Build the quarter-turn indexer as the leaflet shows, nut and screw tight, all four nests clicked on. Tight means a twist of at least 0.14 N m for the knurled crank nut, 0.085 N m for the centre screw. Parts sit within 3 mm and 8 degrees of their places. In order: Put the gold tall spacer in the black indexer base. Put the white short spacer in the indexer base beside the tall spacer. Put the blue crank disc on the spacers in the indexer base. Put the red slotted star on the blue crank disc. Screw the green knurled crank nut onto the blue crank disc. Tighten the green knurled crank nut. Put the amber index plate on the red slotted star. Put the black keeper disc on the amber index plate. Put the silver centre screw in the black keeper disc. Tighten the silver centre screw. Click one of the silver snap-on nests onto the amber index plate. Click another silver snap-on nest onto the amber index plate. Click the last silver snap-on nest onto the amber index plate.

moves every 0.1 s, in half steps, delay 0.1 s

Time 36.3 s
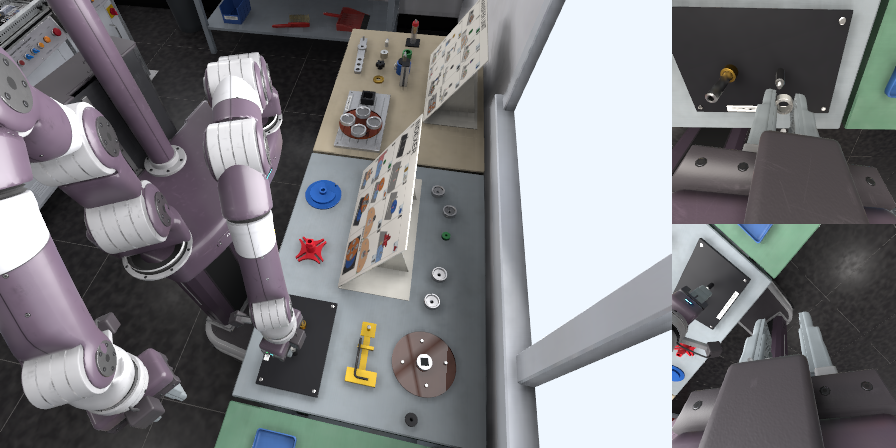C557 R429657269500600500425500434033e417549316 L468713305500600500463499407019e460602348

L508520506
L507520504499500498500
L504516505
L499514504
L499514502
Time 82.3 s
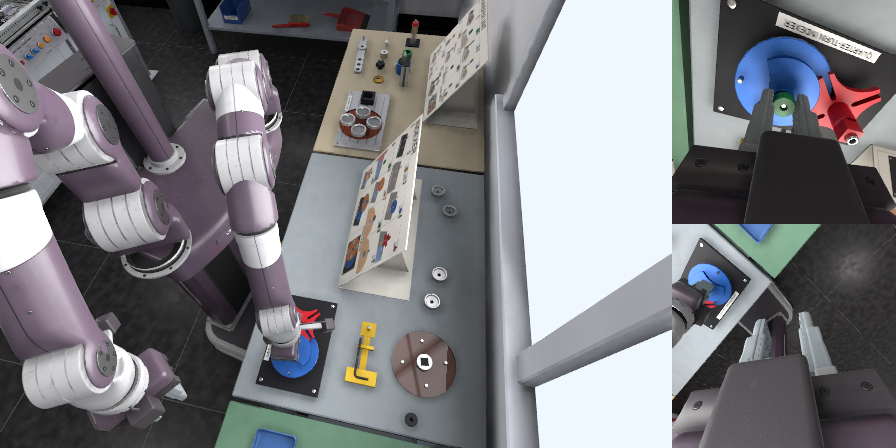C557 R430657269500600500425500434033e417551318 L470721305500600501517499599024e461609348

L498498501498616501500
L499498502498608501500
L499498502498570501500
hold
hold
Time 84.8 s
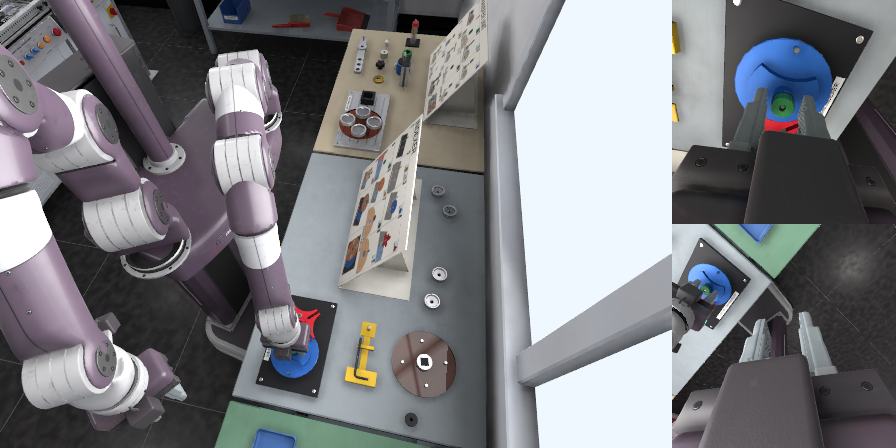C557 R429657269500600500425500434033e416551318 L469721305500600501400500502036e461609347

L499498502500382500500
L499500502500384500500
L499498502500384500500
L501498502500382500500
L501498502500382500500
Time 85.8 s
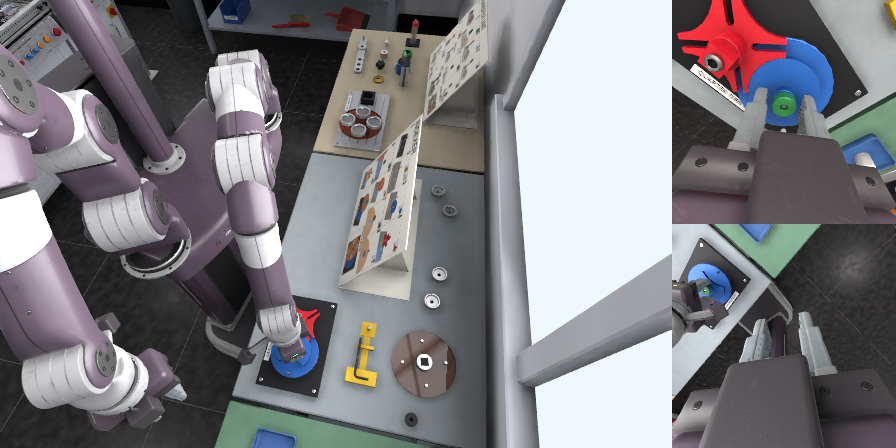C557 R429657269500600500425500434033e416551318 L469721305500600500552500415036e461609347

L501498502500384500500
L499498502500408500464
L499498502499454498500
L499498502499488498500
hold
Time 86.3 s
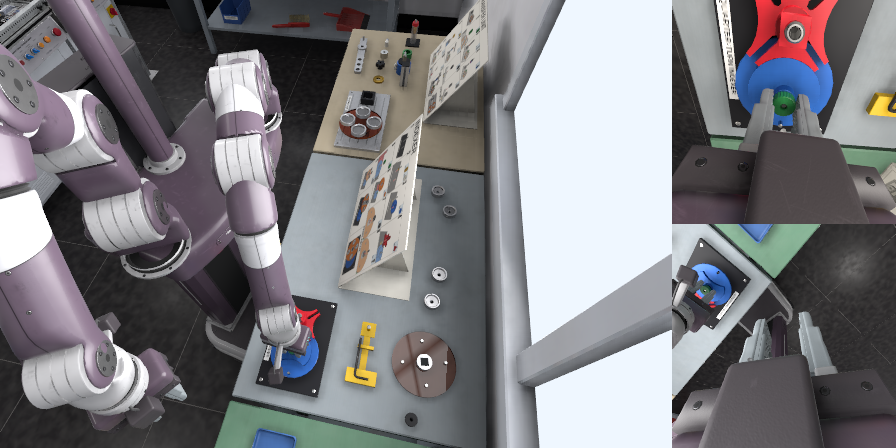C557 R429657269500600500425500434033e416551318 L469721305500600500596500472024e461609347

L499498502500526500500
L499498502500572500500
L499500502498606501500
L499498502498616501500
L501498502500616500500
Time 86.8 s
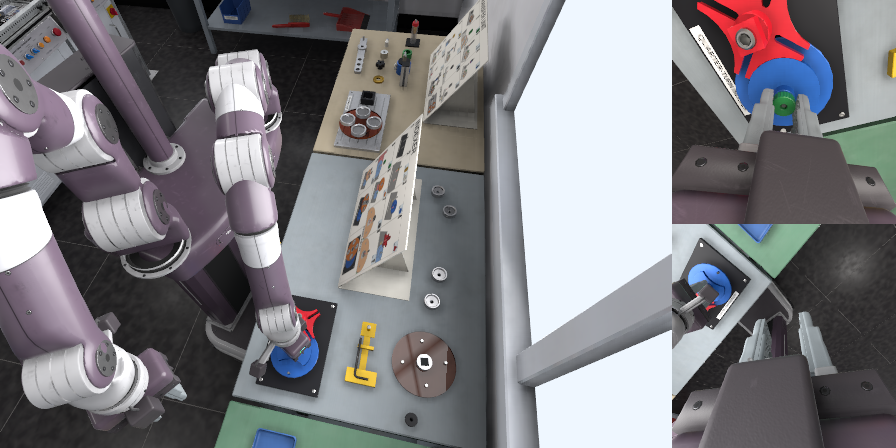C557 R429657269500600500425500434033e417551318 L469721305500600499567500426024e461609347

L501498502500616500500
L501500502500616500500
L501500502500618500500
L501500502498618501500
L500498500498618501500
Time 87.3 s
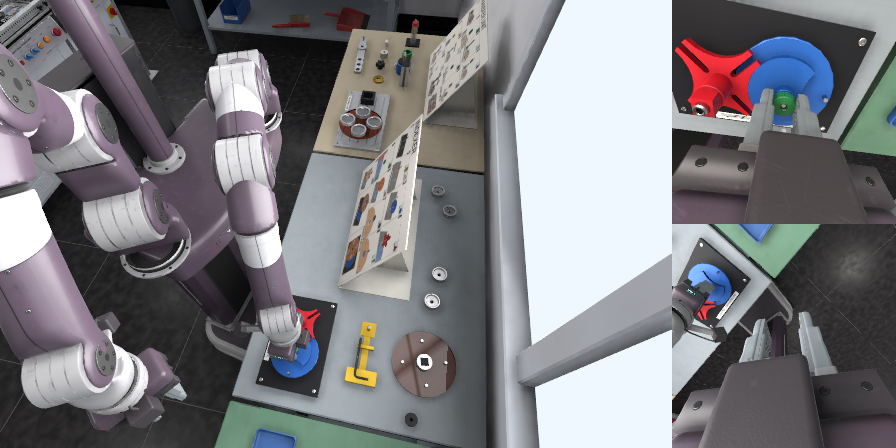C557 R429657269500600500425500434033e416551318 L469721306499600500468500405024e461609347

L500498500499616498500
L500498500498618499500
L500500500498618501500
L500500500500618500500
L500500500498616501500
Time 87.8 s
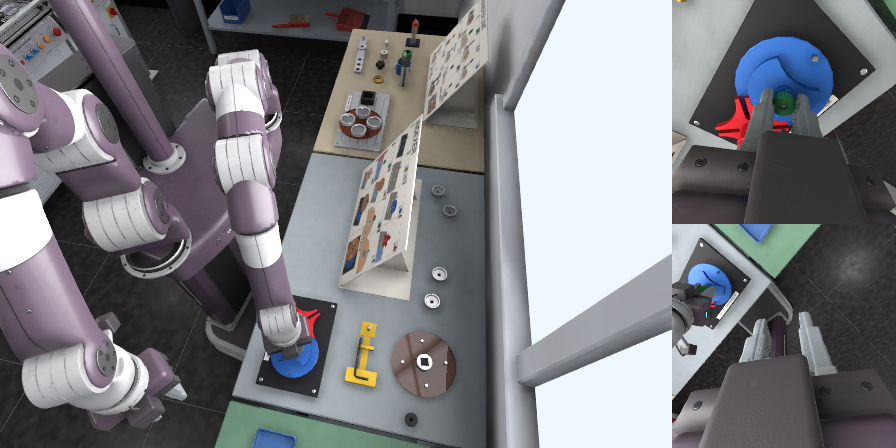C557 R429657269500600500425500434033e416551318 L469721306500600501402500482024e461609347

L498498501498616501500
L498498499498618501500
L498498499500618500500
L498498501498616501500
L498500501498616501500
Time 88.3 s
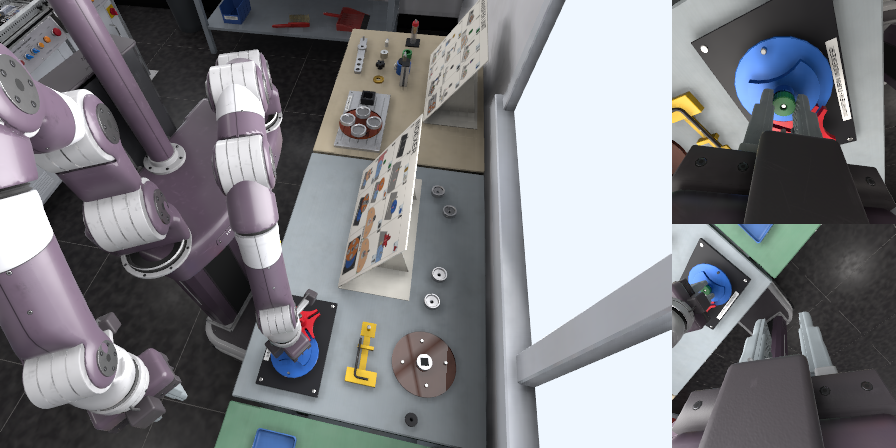C557 R430657269500600500425500434033e417551318 L470721306500600501437499578024e461609347

L498500501498616501500
L496498501498618501500
L496498501498618501500
L496498501498618501500
L496498501498616501500
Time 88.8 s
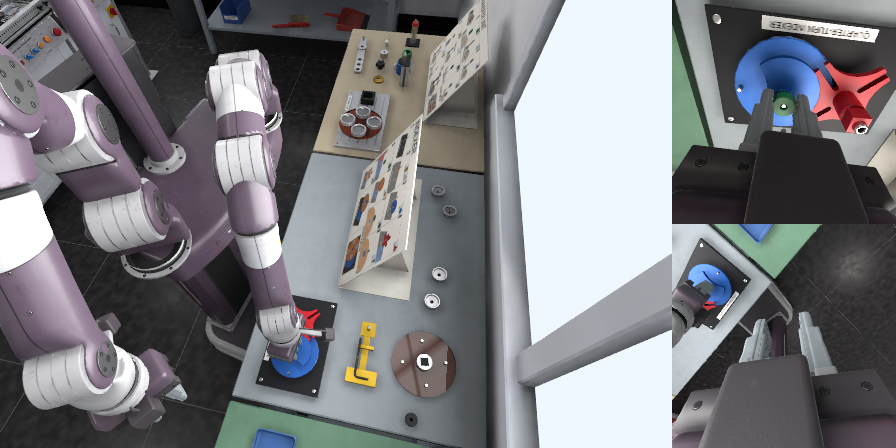C557 R430657269500600500425500434033e417551318 L470721305500600501538499593024e461609348

L497498503498618501500
L497498503498592501500
L497498503500546500500
hold
hold
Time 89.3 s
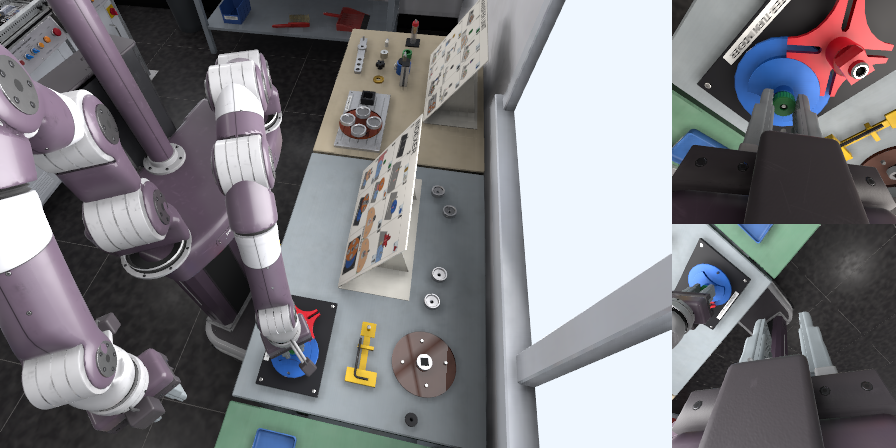C557 R430657269500600500425500434033e416551318 L470721305501600500590499543024e461609348

L499498502500500500515
L499498502500500500512
hold
hold
L499500502498490501500
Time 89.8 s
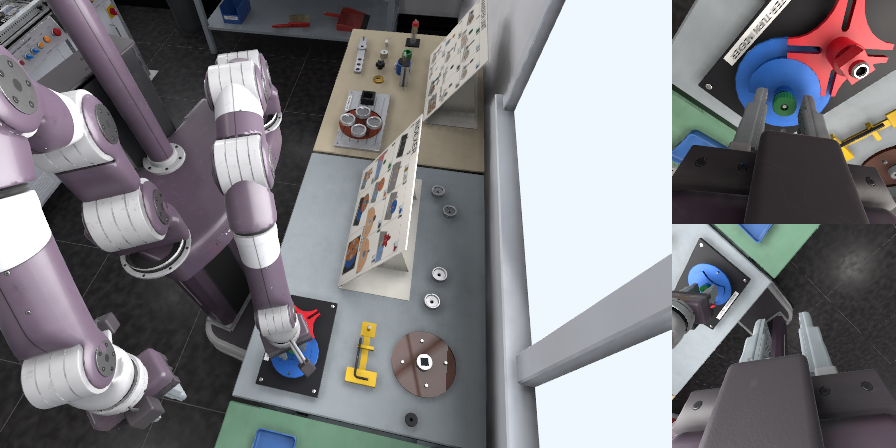C557 R429657269500600500425500434033e416551318 L469721305501600500590499543036e461609348

L499500502498452501500
L499498504500410500500
L501498504501388502500
L501498502501382502500
L499498502500382500500
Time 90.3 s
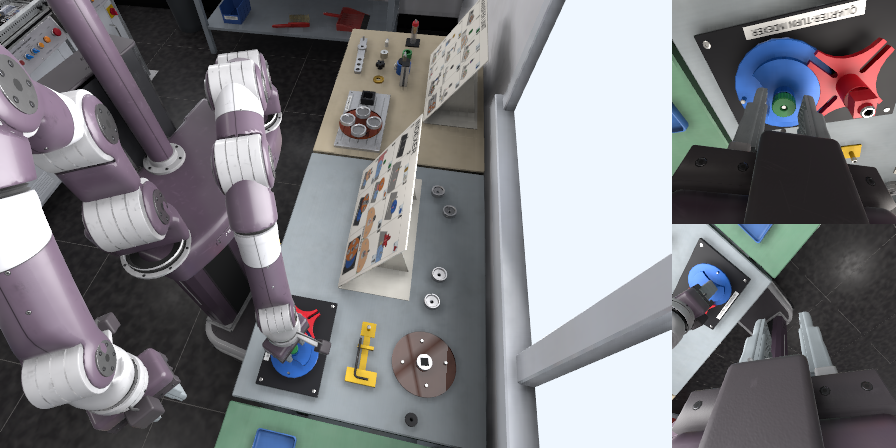C557 R429657269500600500425500434033e416551318 L469721305500600500546500589036e461609348

L499498502502384499500
L499500502500384500500
L501500502500384500500
L499498502500382500500
L499498502501382502500
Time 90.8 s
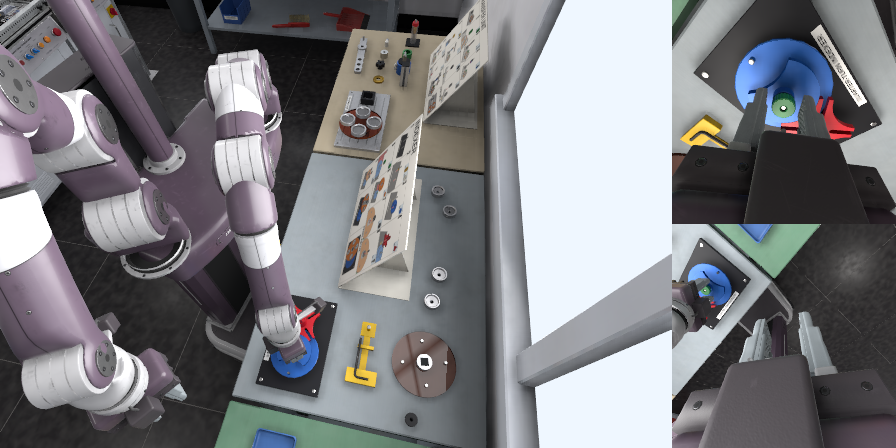C557 R429657269500600500425500434033e416551318 L469721305500600500444500583036e461609348

L499498502500382500500
L501498502500384500500
L499498502500384500500
L499498502501382502500
L499498502501382502500
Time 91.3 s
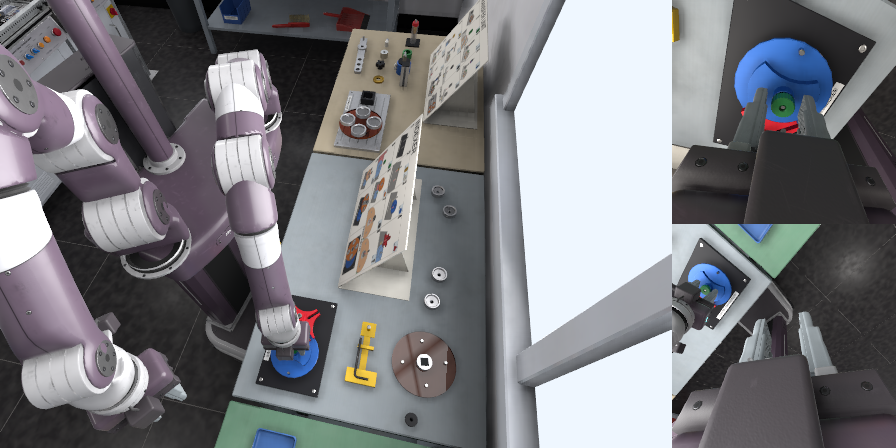C557 R429657269500600500425500434033e416551318 L469721305500600500400500491036e461609348

L501498502500384500500
L501498502500384500500
L499498502500382500500
L499498502500382500500
L501498502500384500500
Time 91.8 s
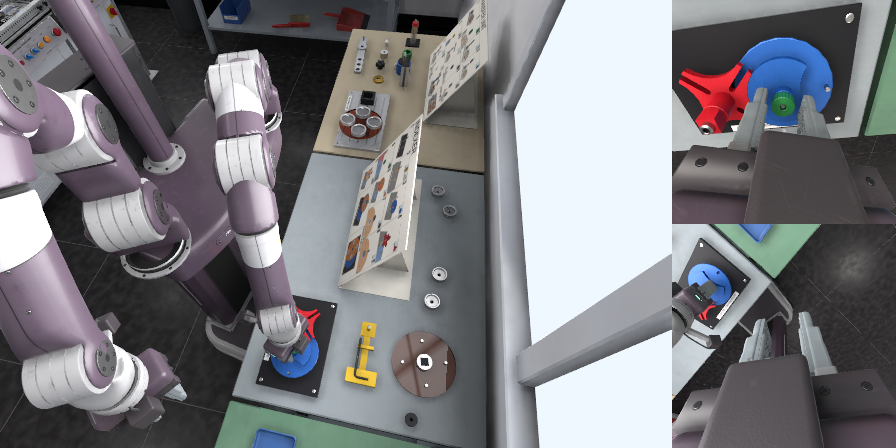C557 R429657269500600500425500434033e416551318 L469721305500600500461500408036e461609348

L501500502500384500500
L501500502500382500500
L498498501500384500500
L498498501498382501500
L499498502498382501500
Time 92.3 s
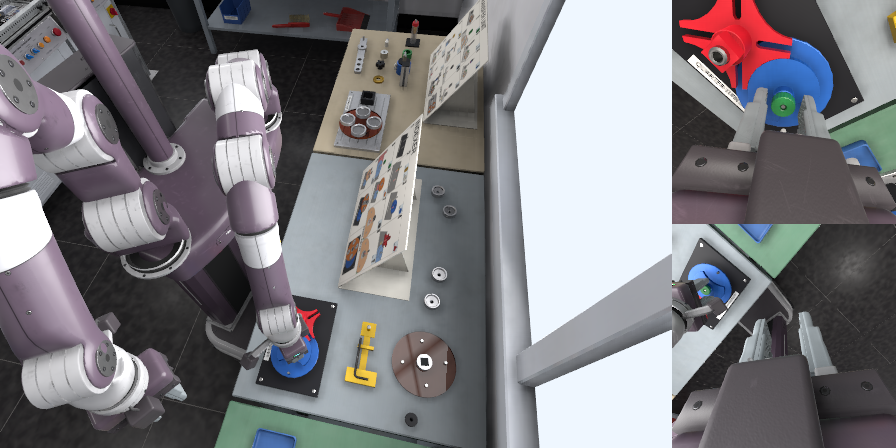C557 R429657269500600500425500434033e416551318 L469721305500600500561500421036e461609348

L501498504500390500464
L501498502500432500500
L499498502500474500500
hold
L499498502500508500500
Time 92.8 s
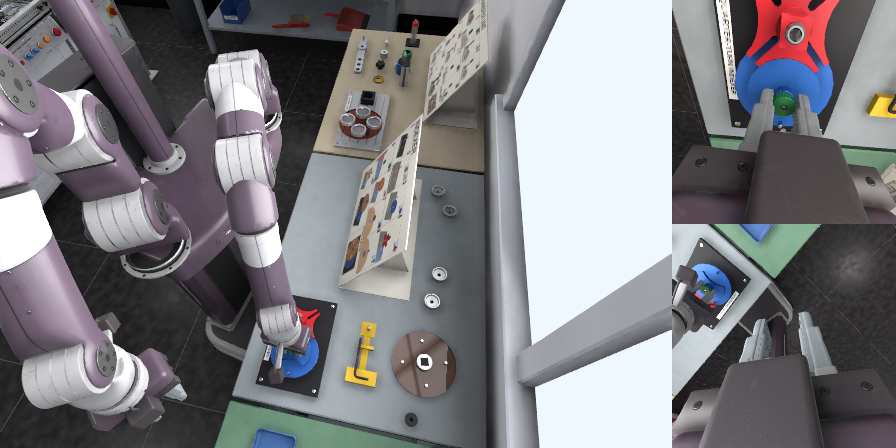C557 R429657269500600500425500434033e416551318 L469721305500600499596500472024e461609348

L499498502500548500500
L499498502500590500500
Re499502498 L499498502500614500500e500496494
L499498502499616498500
L499498502499616498500
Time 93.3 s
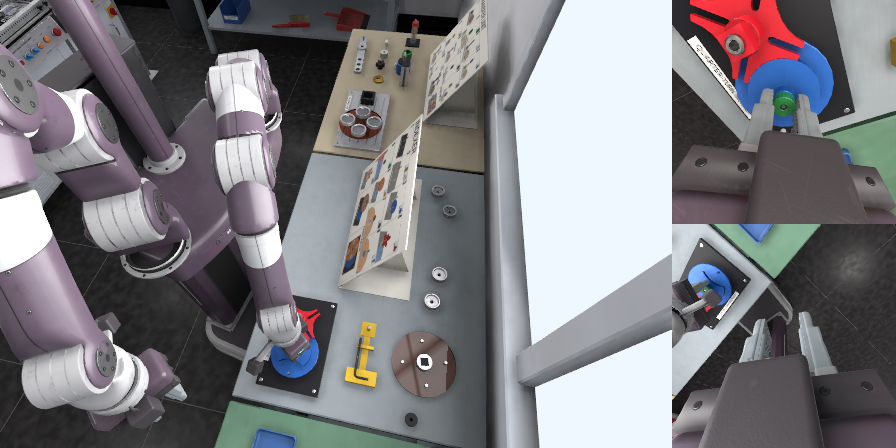C557 R430657269500600500425500434033e416551318 L469721305500600500559500420024e461609347

L499498502500618500500
L501498502500618500500
L501498502498616501500
L500498500498616501500
L500498500500618500500
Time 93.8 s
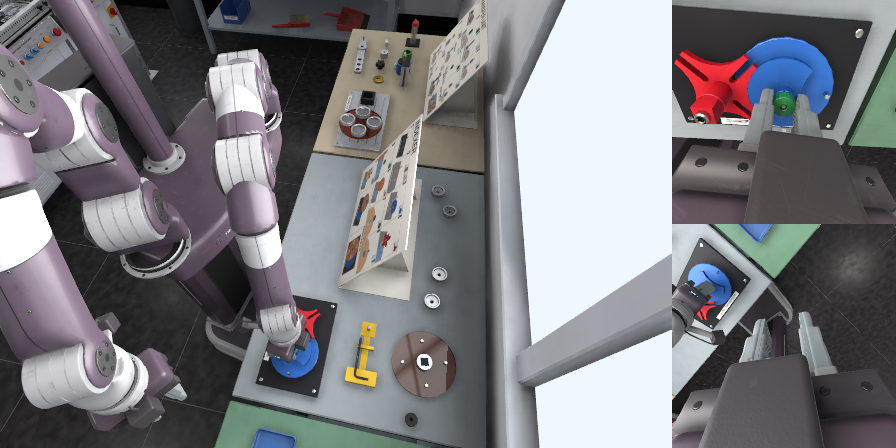C557 R429657269500600500425500434033e416551318 L469721306499600500459500409024e461609347

L500498500500618500500
L500498500498616501500
L498498501498616501500
L498498501498618501500
L498498501498616501500
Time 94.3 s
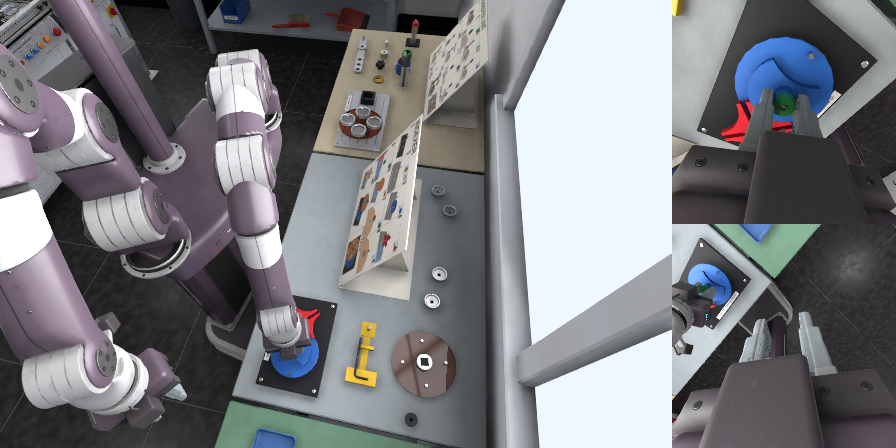C557 R429657269500600500425500434033e416551318 L469721306500600501400500493024e461609347

L498498501498618501500
L498498501498618501500
L498498501498618501500
L498498501500616500500
L498498501500616500500
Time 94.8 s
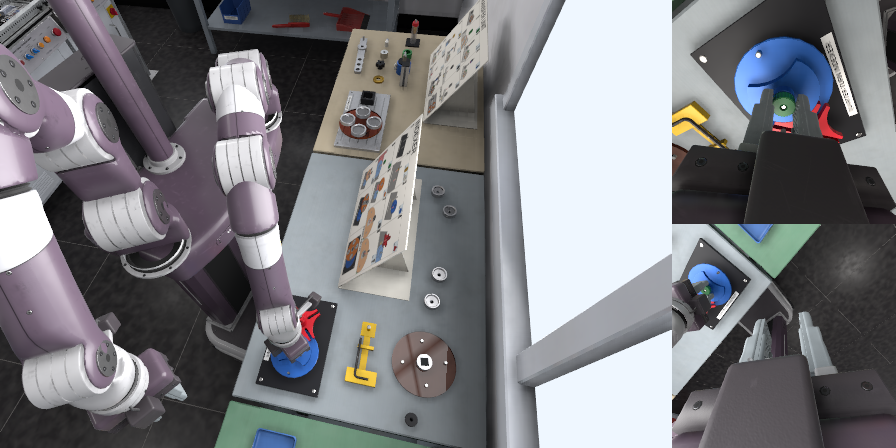C557 R430657269500600500425500434033e416551318 L470721306500600501446499584024e461609347

L498498501498616501500
L498498501498616501500
L496498501498618501500
L496498501498618501500
L496498501498616501500
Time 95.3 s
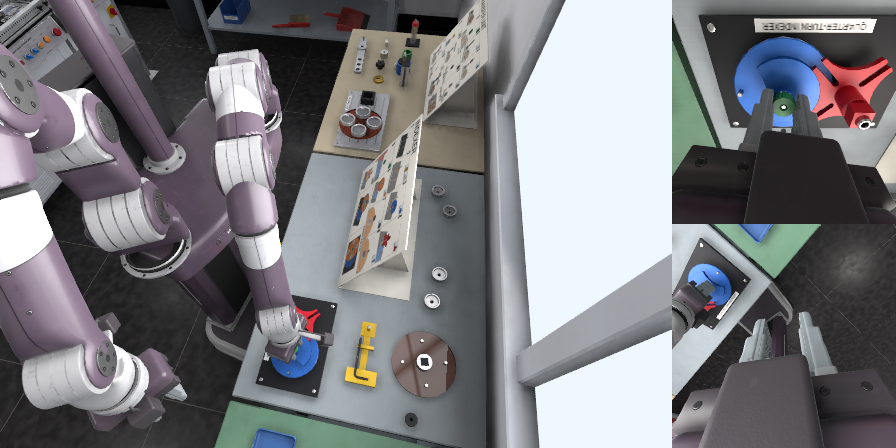C557 R430657269500600500425500434033e416551318 L470721305501600501547499588024e461609347

L496498501498610501500
L499498502498570501500
hold
L499498502
hold
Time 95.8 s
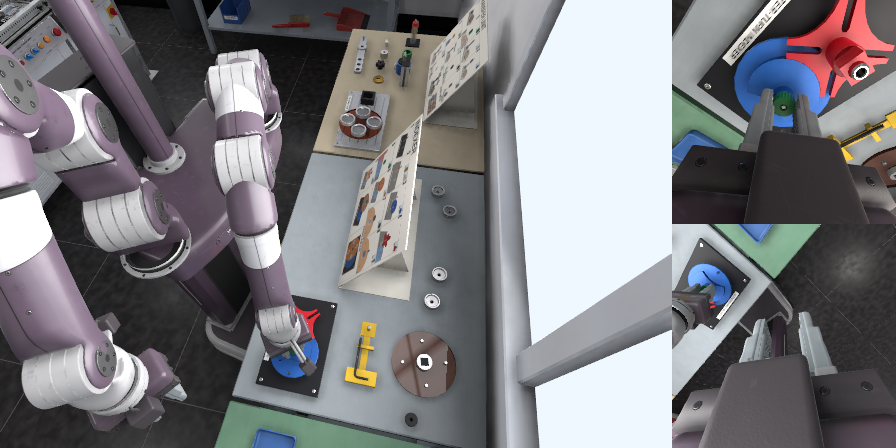C557 R429657269500600500425500434033e416551318 L470721305501600500590499543024e461609347

L499498502500500500515
L499498502500500500512
hold
hold
L499498502500492500500
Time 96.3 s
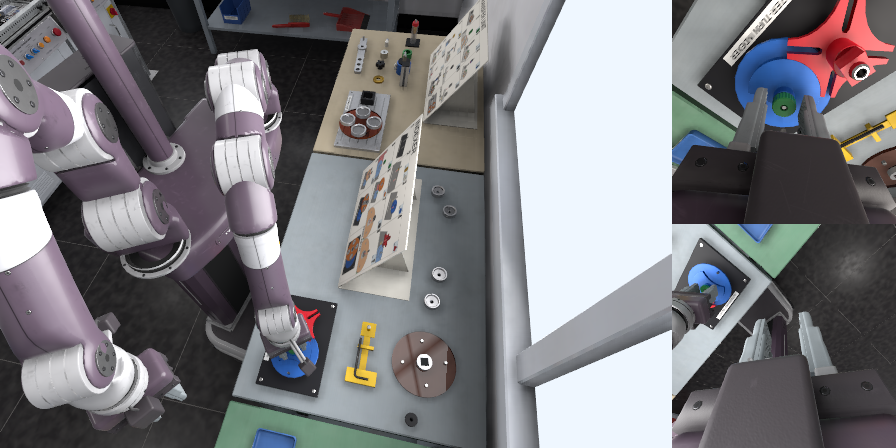C557 R429657269500600500425500434033e416551318 L469721305501600500590499543036e461609347

L499498502500452500500
L499498502500410500500
L501498502500388500500
L501498502500384500500
L501500502500384500500
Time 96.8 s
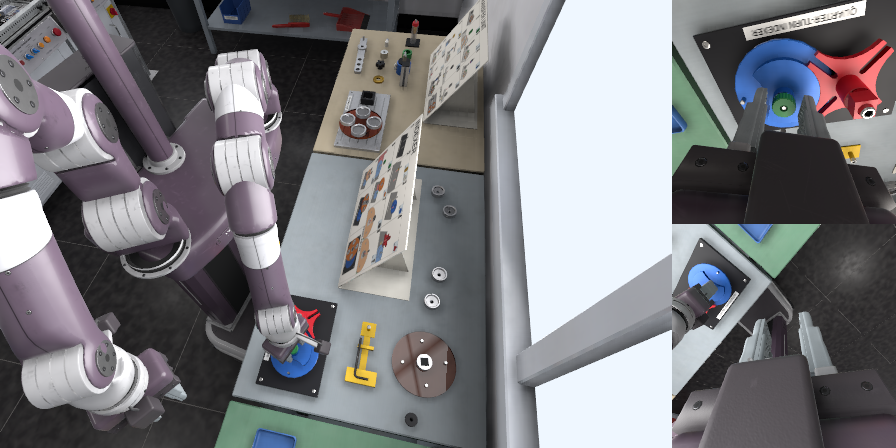C557 R429657269500600500425500434033e416551318 L469721305501600500546499589036e461609347

L499500502500382500500
L499498502500384500500
L499498502500382500500
L499498502500382500500
L499498502500384500500
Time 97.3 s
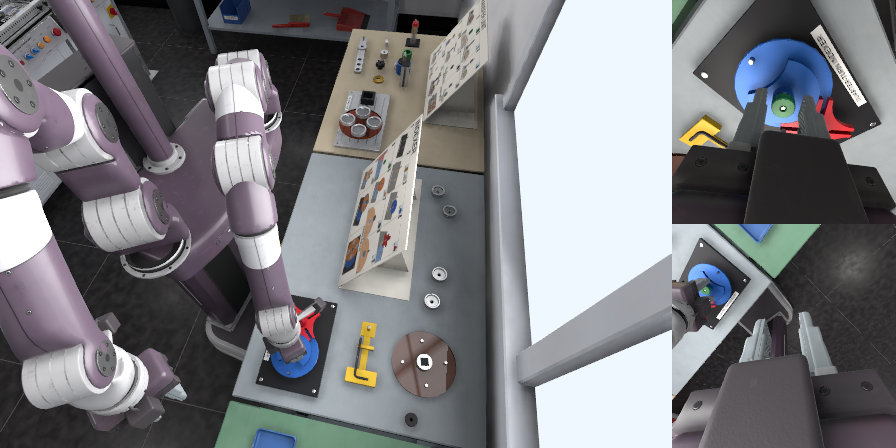C557 R429657269500600500425500434033e416551318 L469721305500600501444500583036e461609347

L501498502500384500500
L501498502500382500500
L499498502500382500500
L499498502500382500500
L499498502500384500500
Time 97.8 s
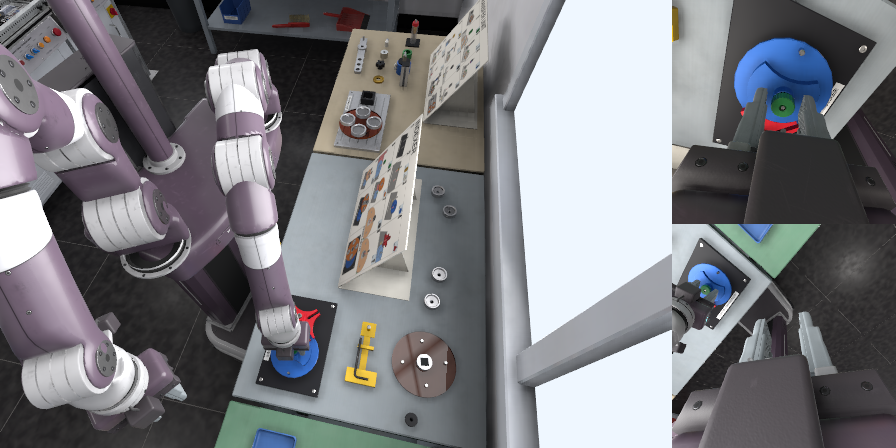C557 R429657269500600500425500434033e416551318 L469721305500600501400500491036e461609348

L501498502500384500500
L501498502498382501500
L501498502498382501500
L499498502501382502500
L499500502501384502500
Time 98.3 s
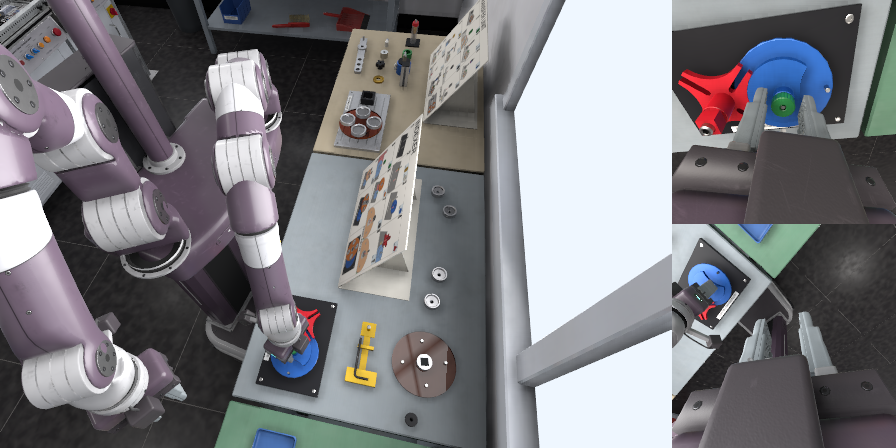C557 R429657269500600500425500434033e416551318 L469721305500600500460500408036e461609348

L499500502500384500500
L501498502500384500500
L500498500500384500500
L501498502500384500500
L499498502500382500500
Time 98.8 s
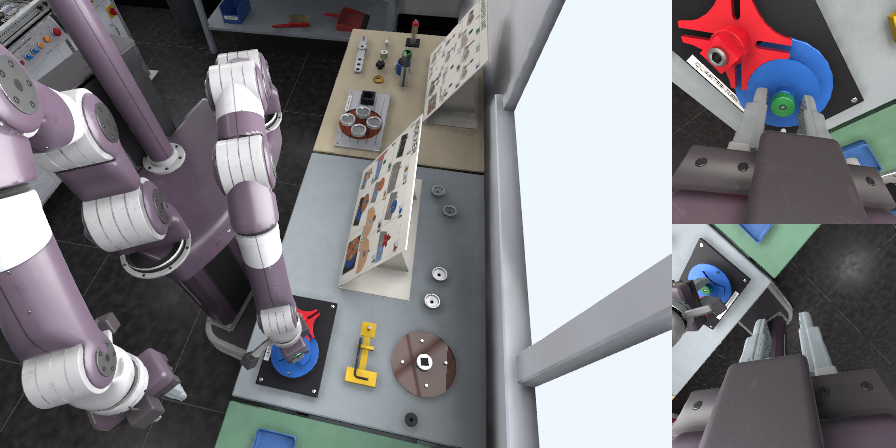C557 R429657269500600500425500434033e416551318 L469721305500600500569500428036e461609348

L499498502500390500464
L499498502500432500500
L499498502500474500500
hold
L499498502499508498500
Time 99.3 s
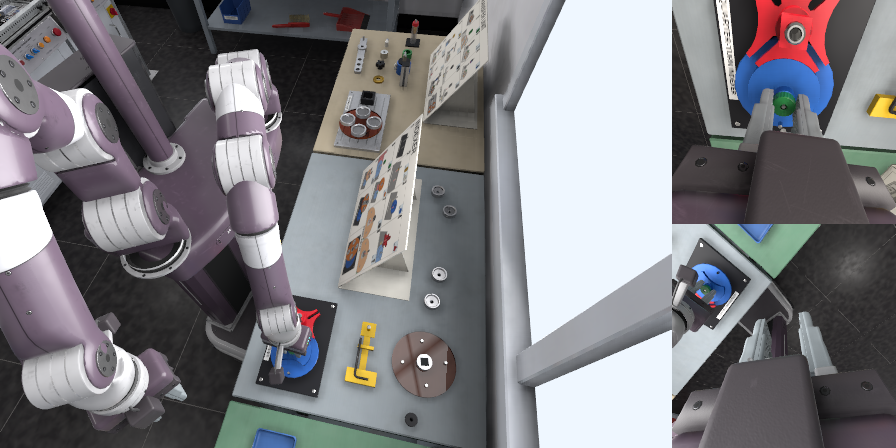C557 R430657269500600500425500434033e416551318 L469721305500600500596500472024e461609348

L499498502499548498500
L499498502500590500500
L499498502500612500500
L499498502498616501500
L501498502498618501500
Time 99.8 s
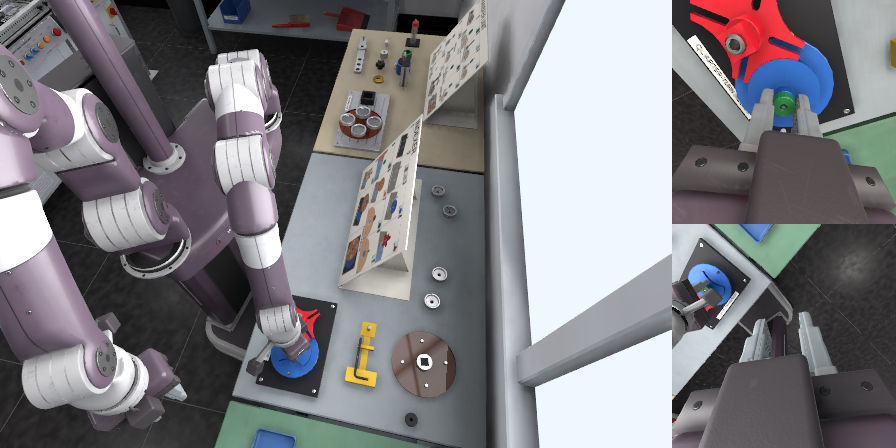C557 R429657269500600500425500434033e416551318 L469721305500600500551500414024e461609348

L501498502500618500500
L501498502499618498500
L501498502498616499500
L500498500498618501500
L500498500500618500500
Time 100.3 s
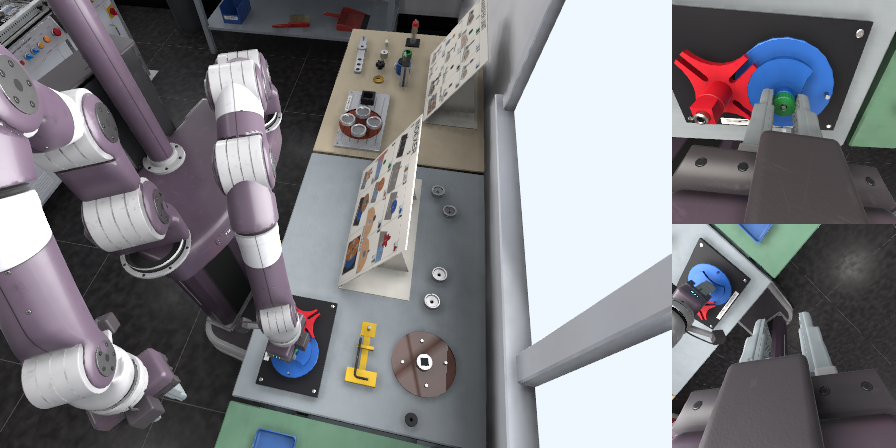C557 R429657269500600500425500434033e416551318 L469721306499600500459500409024e461610348

L500498500498618501500
L500498500498618501500
L500498500498616499500
L500498500498616501500
L498498501498616501500
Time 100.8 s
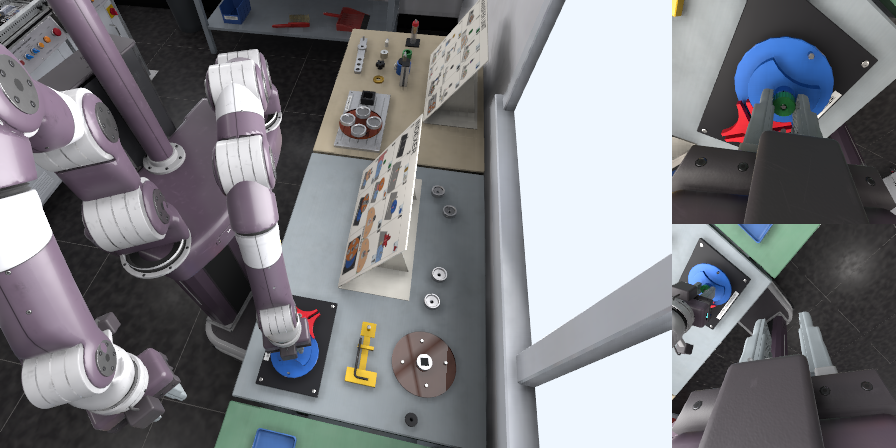C557 R429657269500600500425500434033e416551318 L469721306500600501400500492024e461610348

Re499502498 L498498501498618501500e498496494
L498498501499618498500
L499498502499620498500
L499498502500620500500
L501498504500618500500
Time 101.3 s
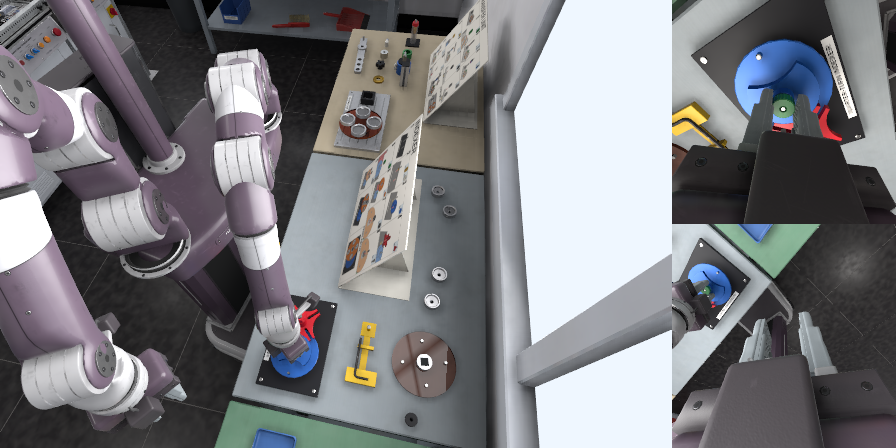C557 R429657269500600500425500434033e416551318 L469721305500600500445500584024e461609347

L501498502500618500500
L501498502498618501500
L500498500498618501500
L500498500498618499500
L498498501499618498500
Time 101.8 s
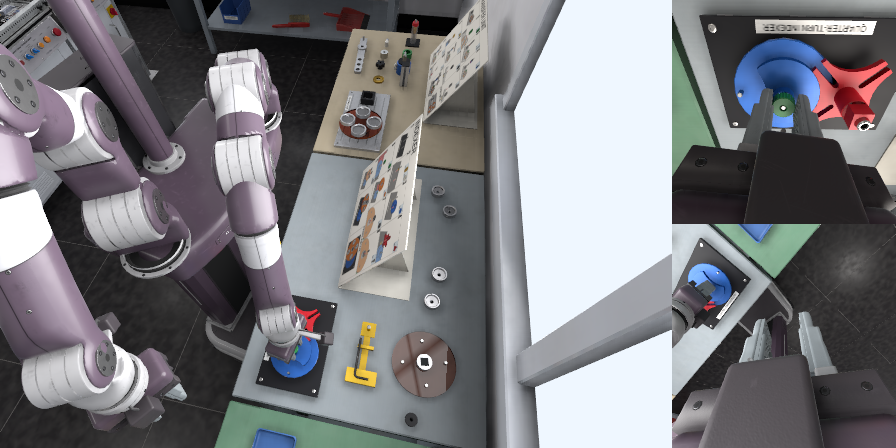C557 R429657269500600500425500434033e416551318 L469721306500600500546499589025e461609347

L498498501500612500500
L500498500500572500500
L500498500498528501500
L498498501498506501500
hold
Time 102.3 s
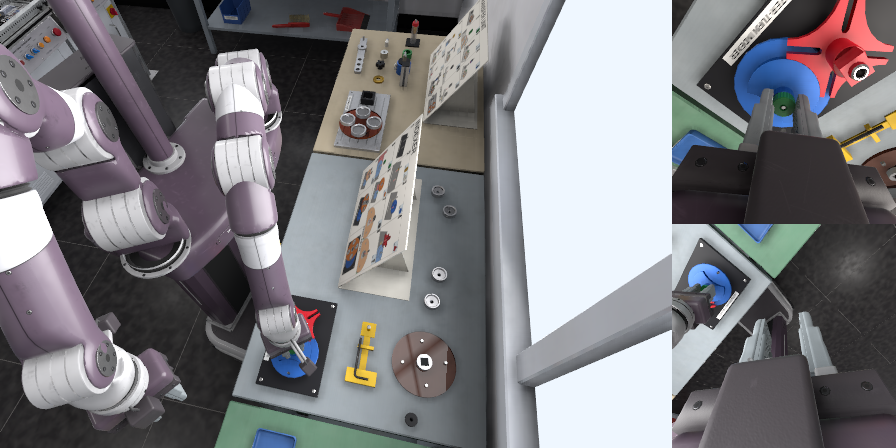C557 R429657269500600500425500434033e416551318 L469721305501600500590499544024e461609347

hold
L499498502500500500514
hold
L499500502
hold
hold
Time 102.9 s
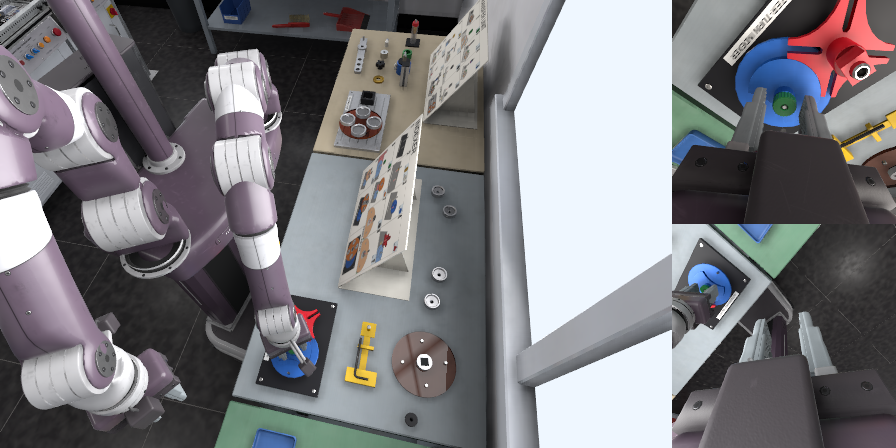C557 R429657269500600500425500434033e416551318 L469721305501600500590499543038e461609347

hold
hold
R537520513498494499508 L505458517500488500500
R574540521497490497515 L514422536500474500500
R595550528497488497500 L525416560500456500500
R595548528496486495507 L533434580500442500500
